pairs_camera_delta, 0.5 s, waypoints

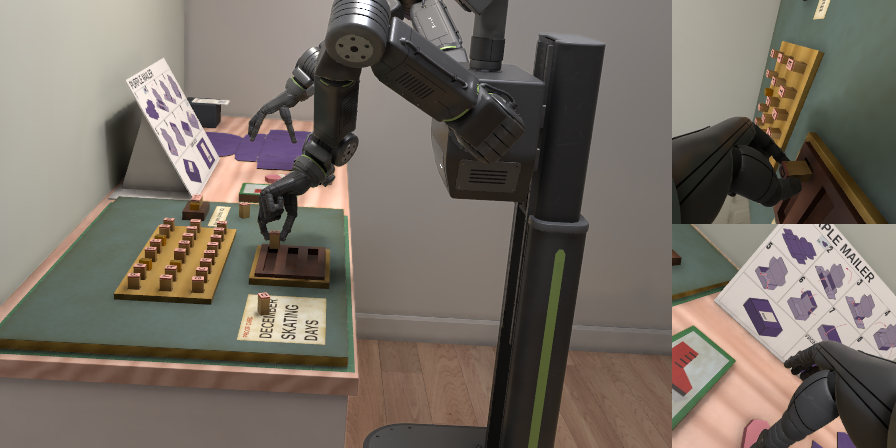R -150 -205 2039, -6 95 30, -100 -5 -2, 81, tips 13 -10 103, 18 89 104, 3 90 105, -11 90 102, -24 88 86. L -108 19 1524, -4 97 -26, 100 5 3, 5, tips 13 -28 104, 13 -53 105, 5 -38 53, -8 -35 47, -18 -35 42. Base. Camera 1343, 6 -95 -30

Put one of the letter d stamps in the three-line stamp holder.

R: position x=+0 y=+0 z=+0 | L: position x=-1 y=+4 z=+3 rotation rx=+0.0 ry=-0.2 rz=+0.3 grip=-5 thumb thumb_x=+1 thumb_y=-11 thumb_z=-4 index index_x=+2 index_y=+11 index_z=-4 middle middle_x=+0 middle_y=+0 middle_z=+0 ring ring_x=+0 ring_y=+1 ring_z=+1 little little_x=+0 little_y=+0 little_z=+0 | base forward=+0 left=+0 turn_left=+0.0
